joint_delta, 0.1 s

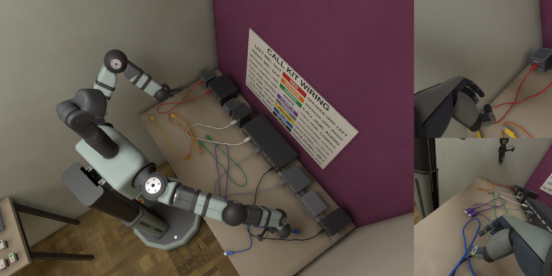R joints 95 69 20 51 47 -82 -154, 255 -528 68, -43 24 -87, 47 88 1, 16, tips 12 20 105, 13 59 106, 6 37 62, -8 34 55. L joints 130 4 39 116 69 -1 80, 481 187 204, 20 -7 -98, -34 -94 0, 10, tips 14 -23 91, 15 -55 92, 6 -37 62, -9 -34 55. Torso joints 812. Base. Camera 66 -592 1411, 26 34 -91, 66 -74 -9

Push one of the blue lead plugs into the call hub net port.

R496500501497497497501501t500501500i500500500m500500500r500500500 L500499501500501499502501t500500500i500500500m500500499r500500500 B500500489
